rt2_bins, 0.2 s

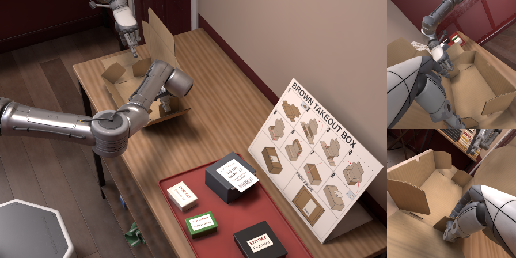R 703 -142 52, 1 9 -100, 10 99 9, 0, tips 18 42 122, 20 56 123, 7 49 68, -11 47 60. L 674 99 157, 2 -18 -98, -5 98 -18, 71, tips 9 8 133, 17 -110 135, 7 -47 80, -11 -43 71. Base. Camera 162 -1462 1333, 32 64 -70, 89 -45 -1

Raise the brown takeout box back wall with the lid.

0 128 128 128 128 128 128 255 128 128 128 128 128 128 128 128 128 128 128 128 116 153 120 105 114 122 81 128 128 128 128 128 128 128 128 128 128 128 128 128 128 128
